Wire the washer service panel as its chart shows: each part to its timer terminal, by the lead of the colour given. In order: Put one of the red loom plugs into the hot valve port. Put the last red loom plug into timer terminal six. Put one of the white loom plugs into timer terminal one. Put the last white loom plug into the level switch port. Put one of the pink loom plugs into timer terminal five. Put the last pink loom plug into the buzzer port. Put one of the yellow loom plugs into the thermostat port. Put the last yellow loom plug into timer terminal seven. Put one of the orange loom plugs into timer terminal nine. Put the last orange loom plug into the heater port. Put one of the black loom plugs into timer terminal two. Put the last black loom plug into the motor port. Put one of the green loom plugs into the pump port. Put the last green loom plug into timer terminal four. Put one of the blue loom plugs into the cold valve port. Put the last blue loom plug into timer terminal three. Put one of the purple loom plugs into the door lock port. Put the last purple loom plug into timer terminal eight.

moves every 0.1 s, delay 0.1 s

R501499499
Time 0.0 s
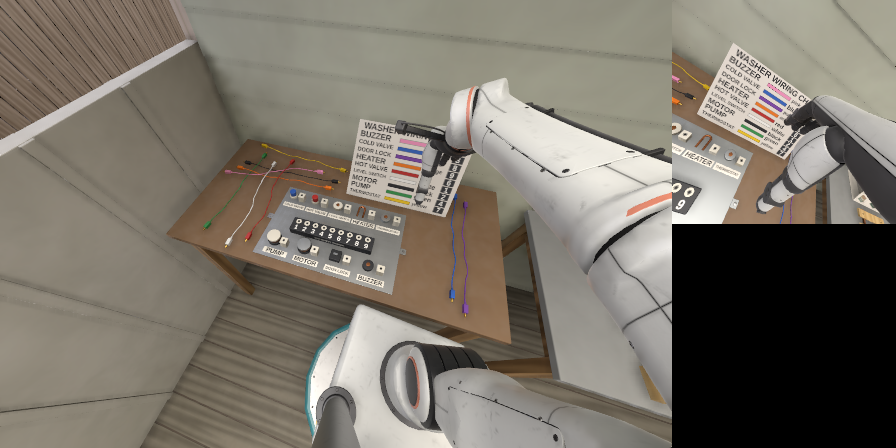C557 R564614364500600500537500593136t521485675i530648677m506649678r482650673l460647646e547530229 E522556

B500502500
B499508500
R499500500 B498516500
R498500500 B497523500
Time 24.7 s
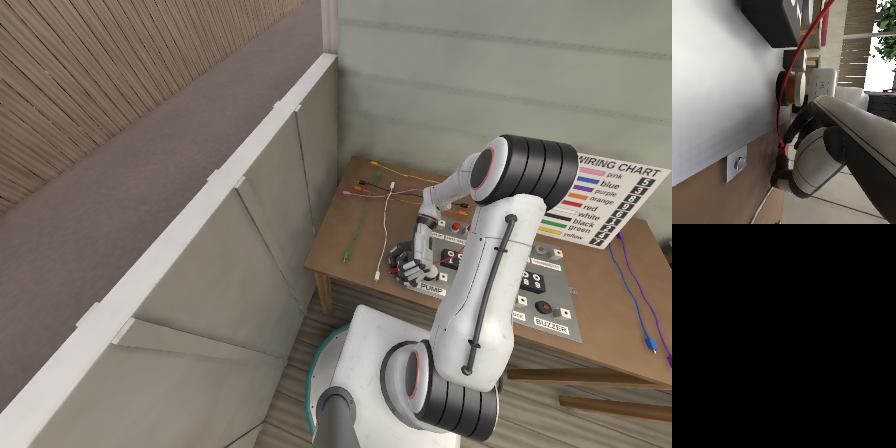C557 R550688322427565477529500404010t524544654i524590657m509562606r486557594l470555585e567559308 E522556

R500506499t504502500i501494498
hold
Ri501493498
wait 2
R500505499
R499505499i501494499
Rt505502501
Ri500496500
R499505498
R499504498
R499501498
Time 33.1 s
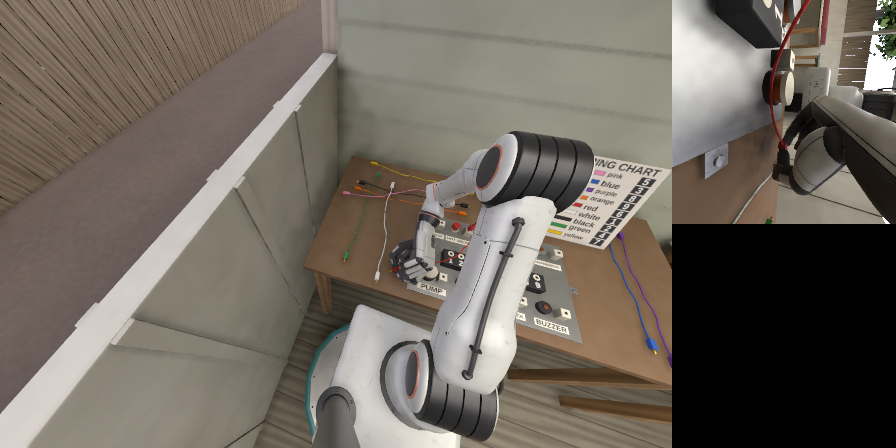C557 R550682321427565479528500404000t524553653i526583656m509562603r486558592l470556583e566555305 E522556

Rt502512494m500500495r500500496l501501496
Rt502509496i502490495m500500496r500500496
R500497499m500500496r500501496l500500497
R500489499m500500496r500501496l500500497
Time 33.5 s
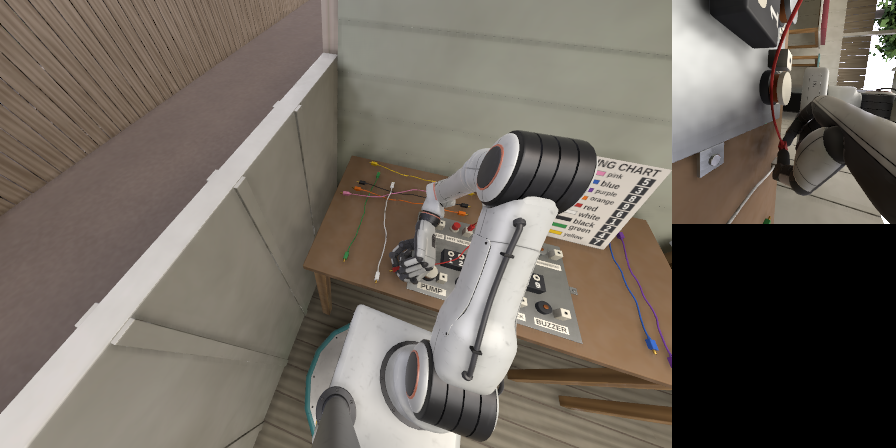C557 R550681321427564478528500404000t525553654i526583656m509562597r486557587l470557578e566555304 E522556

R503479499501500500500m500500496r500501496l500501497
R515473501505504500500t501511495i502488494m500500496r499501496l500501497
R527470502509509500500t501512495i502487494m500501497r499501497l500501497
R539467503515514500500t502515493i503484492m500502498r499502498l500501498
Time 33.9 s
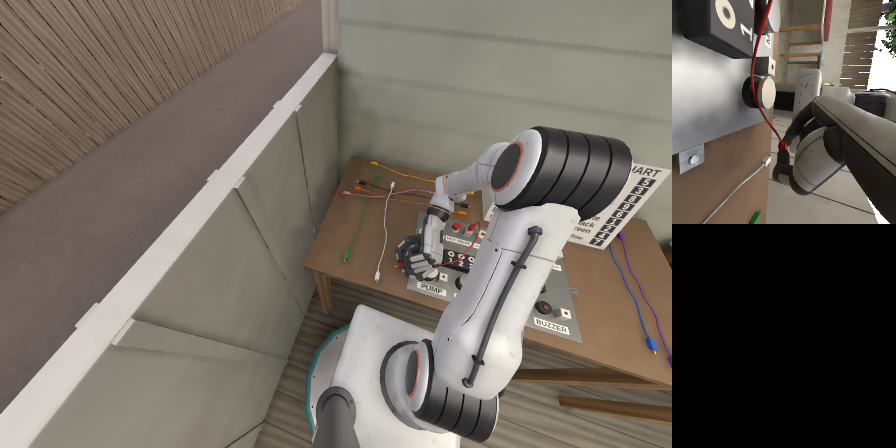C557 R554672322426566485524505403000t525553654i526583656m509562591r486559582l470558574e566549298 E522556

R545468503519516499500i503485492m500502498r500502498l500501498
R547473503521516498500t501511495i502488494r500502498l500501499
R547480504521516497500t501512494i502487493
R547488505522515495500t502515493i503485492
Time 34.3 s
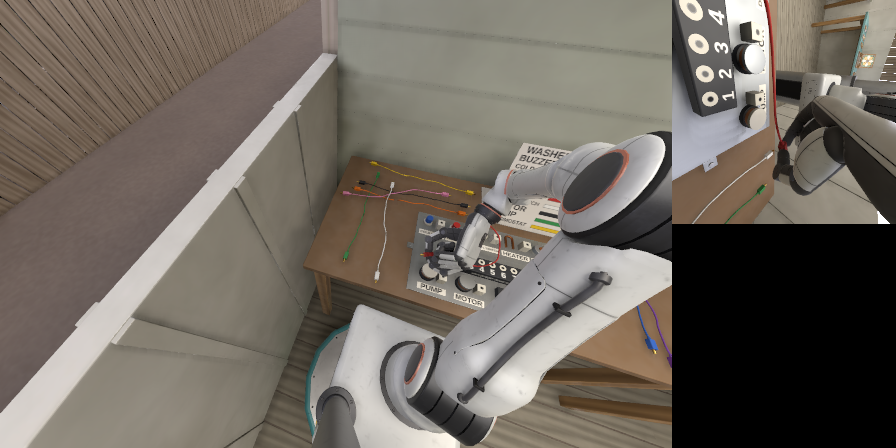C557 R571661326427566518504530405000t524553654i525583656m509564589r486561579l469559572e570538278 E522556

R546493506522514494500t503518491i504482490
R543497506522514493500t503520489i504480488
R542500505522514490500t503522488i504477486
R539501505521514488500t503524486i501475484
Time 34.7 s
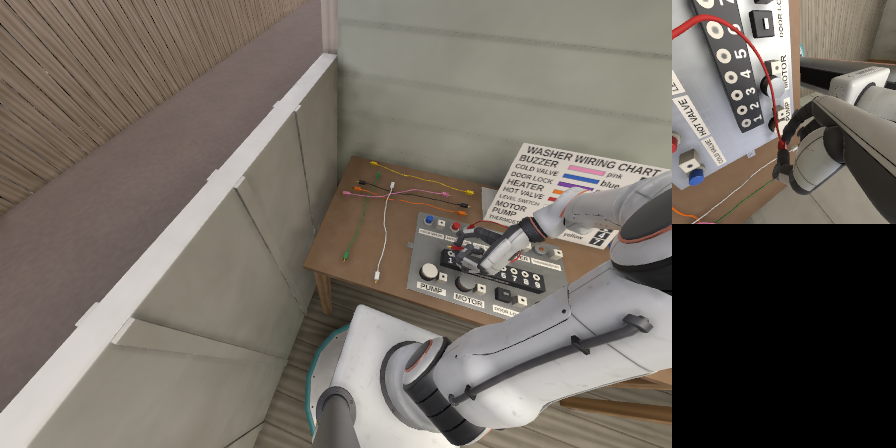C557 R594657331442557558486564424000t525554654i530582657m509564589r486561579l469560572e570534265 E522556

R537501506520514486500i502475484
R534501506518513483500t505525486
R532501506516513480500
R532501507513513478500
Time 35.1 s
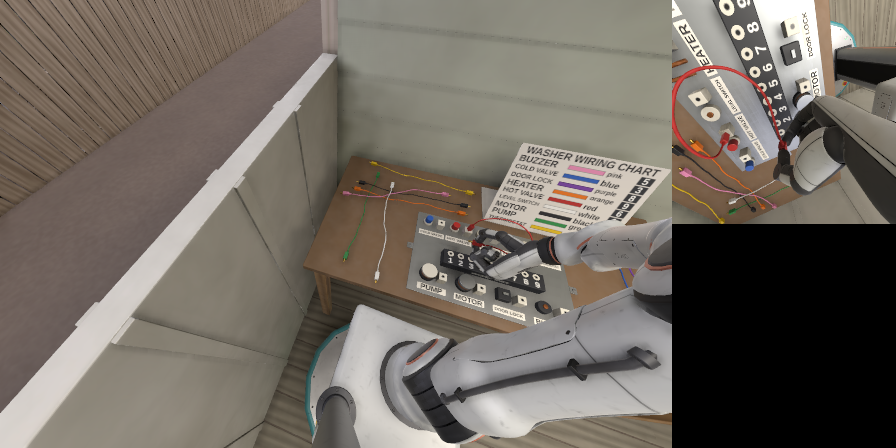C557 R612657336467545583490586450000t524554654i526583657m509564589r486561579l469560572e566531256 E522556

R532501507510512477500
R530501507507511476500
R529501508504511476500
R524500507500510479500
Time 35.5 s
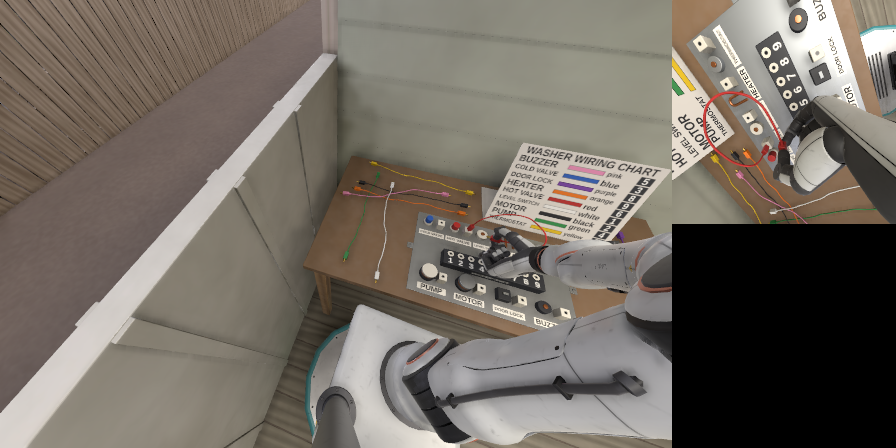C557 R626657339492539592511592462000t524553654i526583657m509564589r486561579l469560572e560530252 E522556

R519500506497508483500
R517500506497507485500
R516500506496507485500
R515501506494506486500
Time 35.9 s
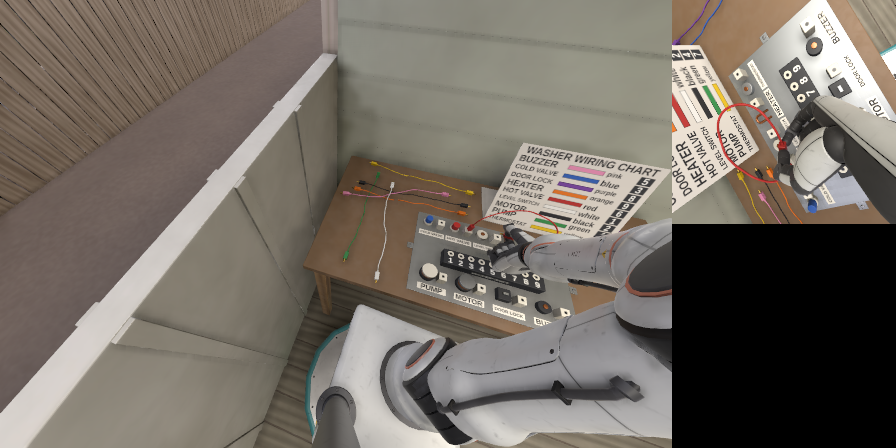C557 R639657342516539591533584458000t524553654i526583657m509564589r486561579l469560572e559530253 E522556

R515500506493506487500
R515500506492507488500
R515499503490508488500
R515500498488508488500
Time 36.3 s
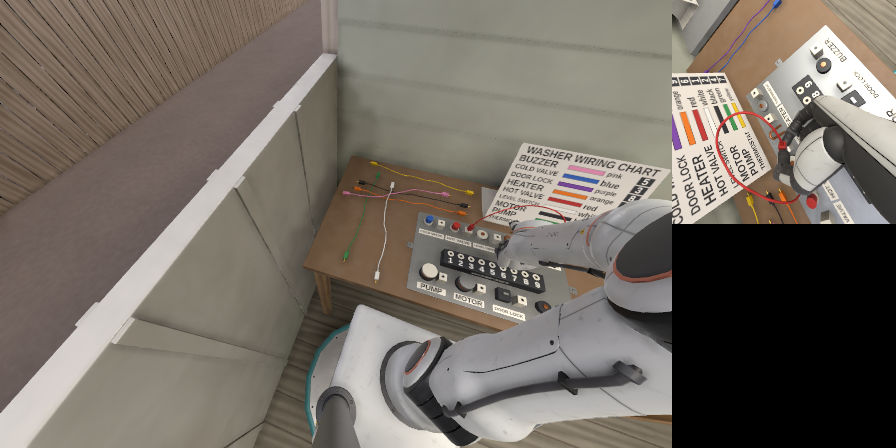C557 R648657343533545583544571445000t524553654i526583657m509564589r486561579l469560572e560530257 E522556

R512499494486509488500
R500499486482510488500
R488499480477509489500
R482501478475509493500
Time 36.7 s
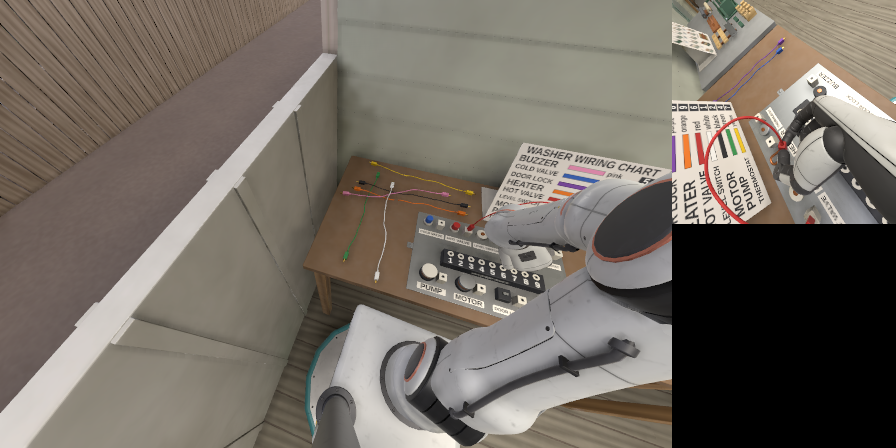C557 R652657336551556565546546424000t524553654i526583657m509564589r486561579l469560572e561531262 E522556

R482504480475509496500
R484509483474508498500
R486516485476507500500
R490525490484505501500
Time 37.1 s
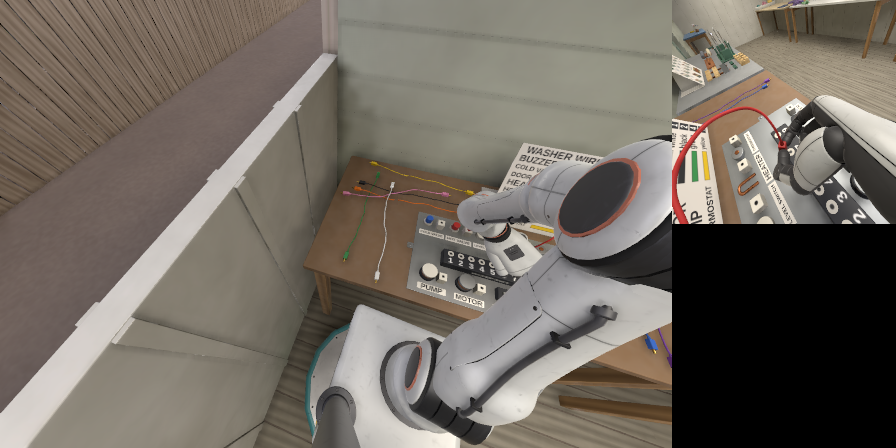C557 R646659326560571537539515409000t524553654i526583657m509564589r486561579l469560572e561534271 E522556

R494531495492503501500
R497530499497501500500t505522487i504477485
R499521500499500500500t505520490i503480488m500500499
R499510500t505522488i504478486
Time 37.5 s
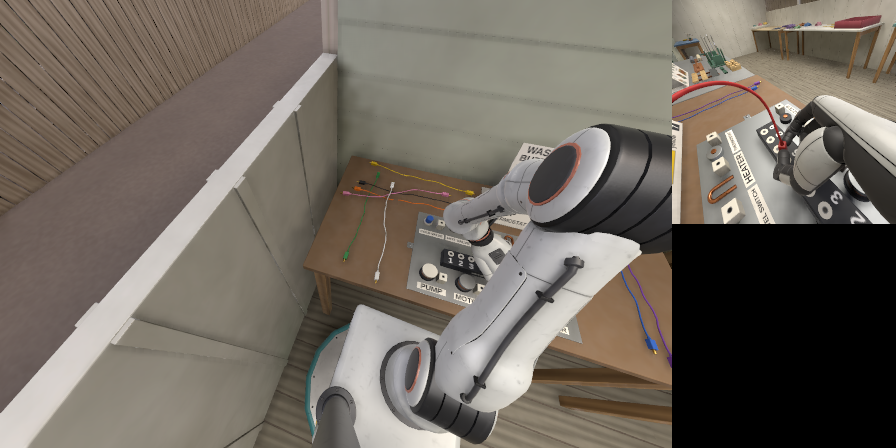C557 R643672322561576522533500406000t524553654i527583657m509564589r486561579l469560572e566540284 E522556

Rt504523487i501476485
Rt503519490i499480488r499501499l500500499
Rt504515492i502484491m500501498r499502498l500501498
Rt503511494i503488493l500501499
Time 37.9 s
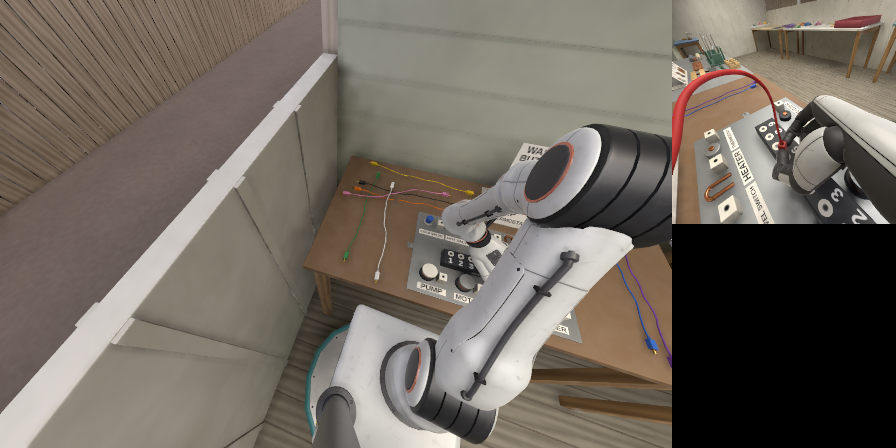C557 R643674323561576522533500406000t525553655i525583657m509564588r485561579l468560571e566541286 E522556

Ri502489494m501500500l501500500
Rr500499501l501499501
hold
Rm500500501l501500501
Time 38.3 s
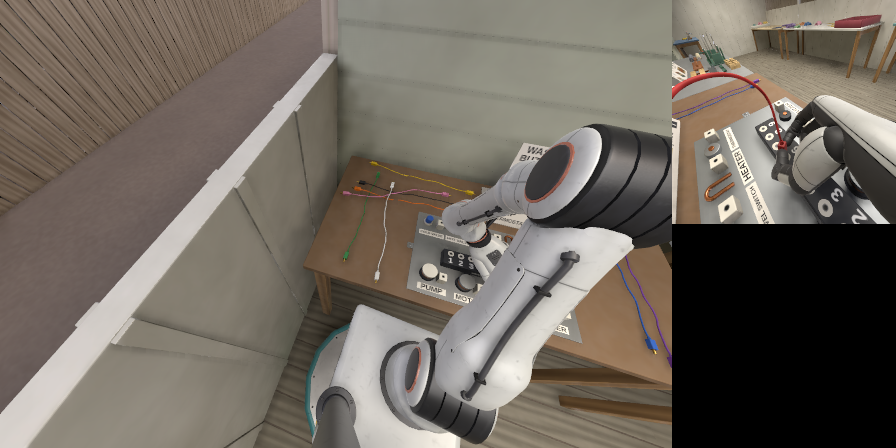C557 R643674323561576522533501406000t526553654i526582656m510565587r485562578l468560571e566541286 E522556

hold
hold
hold
R499502499497500501500
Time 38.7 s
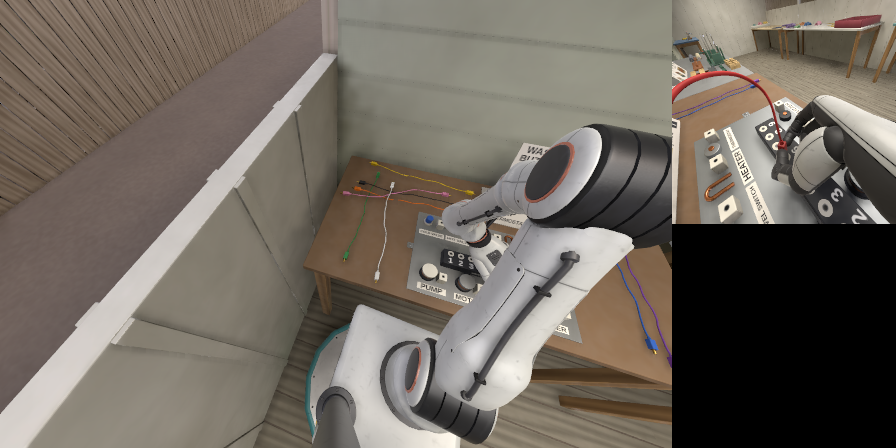C557 R643674323561576522534501406000t526553654i526582656m510565588r485561579l468560571e566541286 E522556

R499505499494500502500
R499505500
R500505499
R500505499
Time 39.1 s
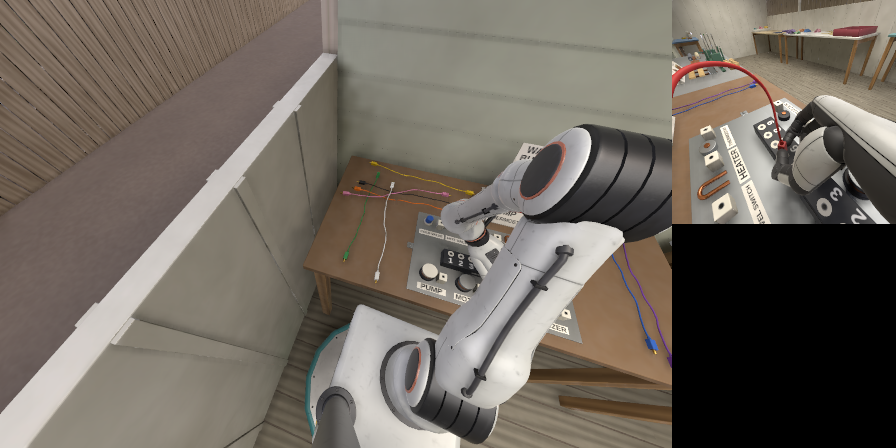C557 R642676322560578518534496406000t526553654i526582656m510565588r485561579l468560571e567543289 E522556

R500505499t501511494m500499501
hold
Rt501514493i503486493
Rt501517492i503484492
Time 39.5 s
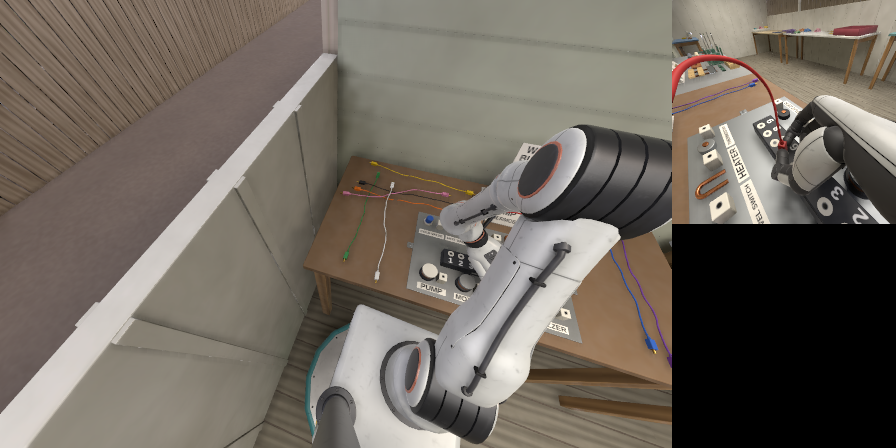C557 R643677322560578518534496406000t526553654i526582656m510564589r485561579l468560571e568544290 E522556

Rt501519490i503481490
Rt502522489i504479488
Rt502524487i505477486
R500501500t502525486i505476485
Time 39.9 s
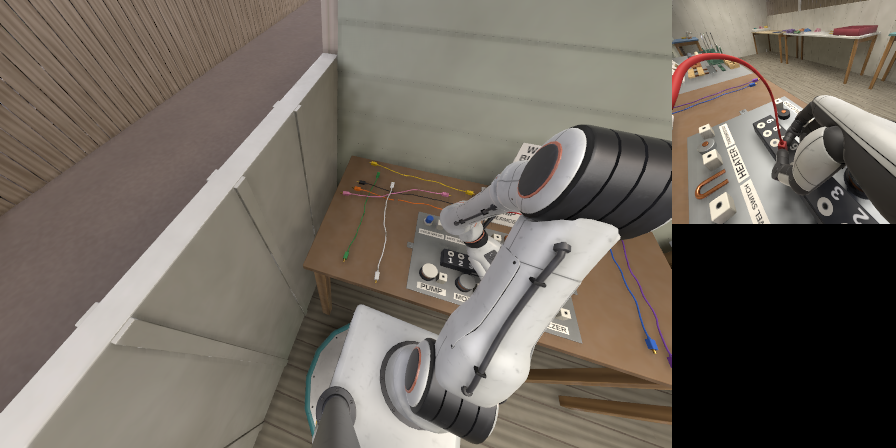C557 R643677322560578518534496406000t526553654i526583656m510564589r485561579l468560571e568544290 E522556

R500504500
R500508500
R500510501
R501511502
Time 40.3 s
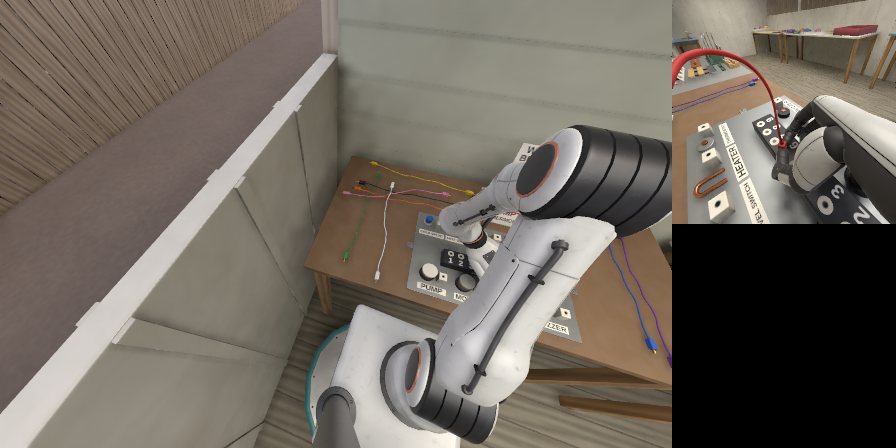C557 R643679323560578518534496406000t526553654i527583656m510564589r485561579l468560571e568545291 E522556

R501509502
R501509502
hold
hold
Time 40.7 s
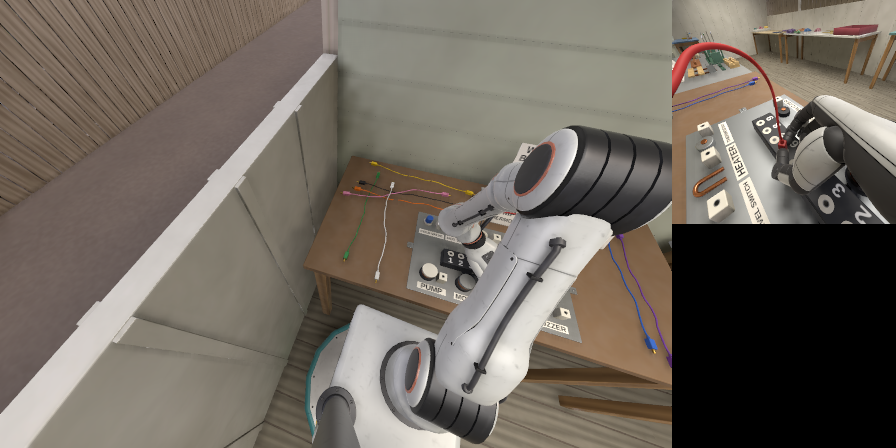C557 R643680323560578518534496406000t526554653i527583656m510564589r485561579l468560571e569545293 E522556

R501504500
R500500499
R500498499
R500498500
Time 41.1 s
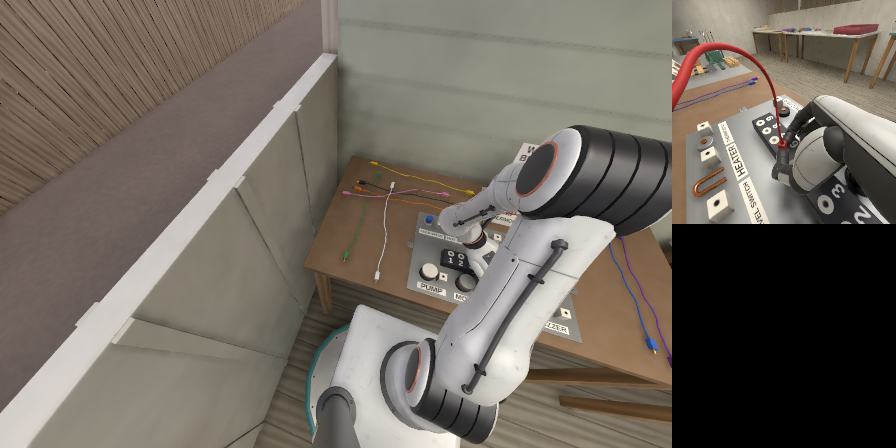C557 R642679322559578518534496406000t526554654i527583656m510564589r485561579l468560571e568545291 E522556

R500498500
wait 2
Rt501513493i502486493
Rt501500500i500499500
R500499499t500499500i500501500
Rt500498500i500502500
Rt500498500i500502500
Rt500497500i500502500
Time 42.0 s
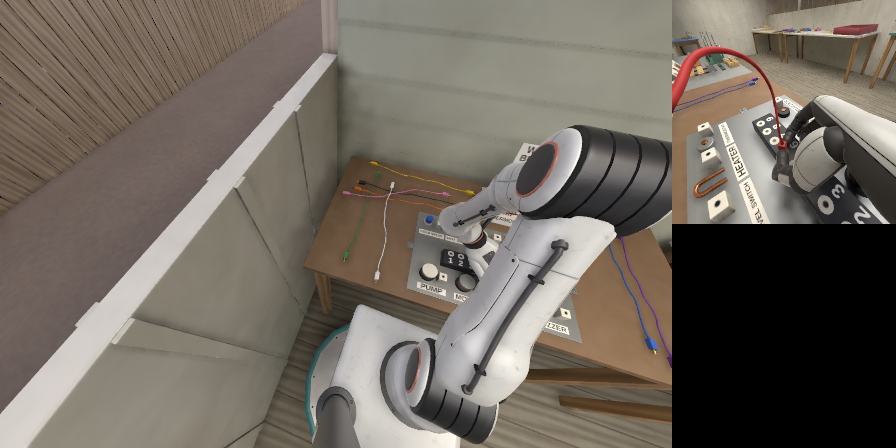C557 R642679322560578518534496406002t525551654i526585657m510564589r485561579l468560571e568545291 E522556

R500500499t500490500i499508500m500499506r500498505l501498505
Rt499487500i498511499m499499508l500498504
Ri498508499m499500508r500497509l500499506
Ri499503500m499500509r500499506l501499503
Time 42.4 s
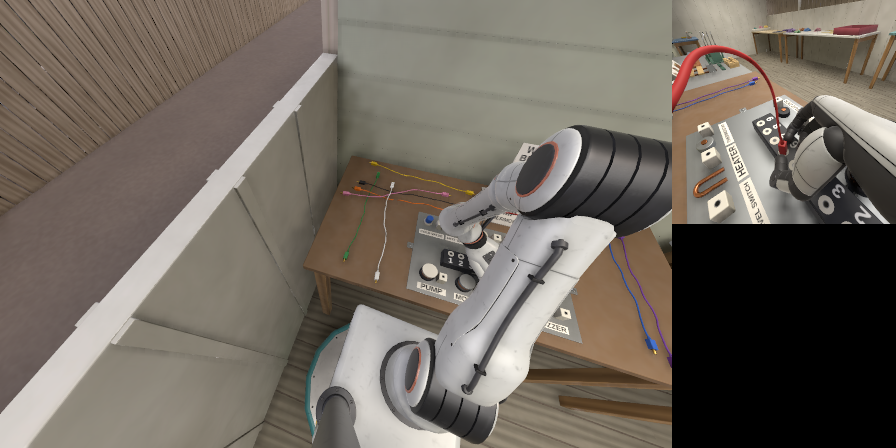C557 R643679322560578518534496406017t525540654i525595656m509563596r485559584l468558575e568545291 E522556

Rm500499508r500501505l502497505
Rr500500503l501498505
Rt500499500r500500503l501499505
Rm500500501
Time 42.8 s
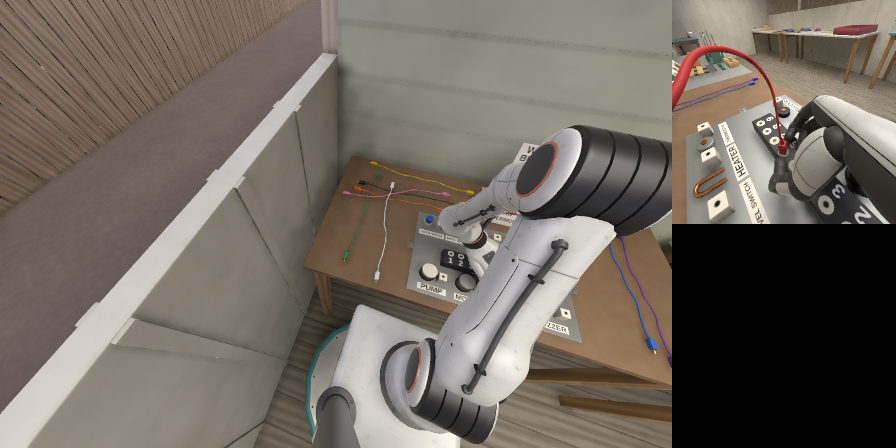C557 R643679322560578518534496406021t524537654i524596656m509562604r486559590l470555581e568545291 E522556

Rr500499502
Rl500500501
Rr500499501
R496494498499499500500
R490485496498498501500
R486473495
